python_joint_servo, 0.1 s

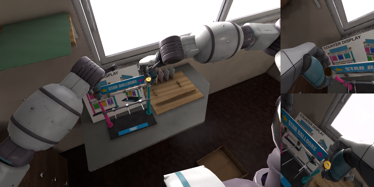R joints 129 22 -90 112 66 -76 71, 652 153 339, 0 -1 -100, 91 41 0, 35, tips 21 30 153, 33 86 155, 9 86 154. L joints 106 80 -63 127 61 -93 74, 617 433 340, 0 -1 -100, -84 -53 0, 36, tips 21 -30 153, 34 -86 154, 9 -87 154. Torso joints 429. Base. Camera 132 279 865, 63 -9 -77, -21 -98 -5
right.servo_j([2.254, 0.379, -1.578, 1.959, 1.156, -1.327, 1.236])
right.gripper.move(0.035)
right.move_thumb(0.021, 0.030, 0.153)
right.move_index(0.033, 0.086, 0.155)
right.move_middle(0.009, 0.086, 0.154)
left.servo_j([1.843, 1.402, -1.108, 2.211, 1.063, -1.630, 1.289])
left.gripper.move(0.036)
left.move_thumb(0.021, -0.030, 0.153)
left.move_index(0.034, -0.086, 0.154)
left.move_middle(0.009, -0.087, 0.154)
torso.move(0.429)
base.move(0.000, 0.000, 0.000)

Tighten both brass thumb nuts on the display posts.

right.servo_j([2.253, 0.379, -1.577, 1.959, 1.156, -1.325, 1.237])
right.gripper.move(0.026)
right.move_thumb(0.021, 0.035, 0.153)
right.move_index(0.033, 0.081, 0.155)
right.move_middle(0.009, 0.082, 0.154)
left.servo_j([1.843, 1.401, -1.109, 2.211, 1.062, -1.631, 1.287])
left.gripper.move(0.028)
left.move_thumb(0.021, -0.035, 0.153)
left.move_index(0.034, -0.083, 0.154)
left.move_middle(0.009, -0.083, 0.154)
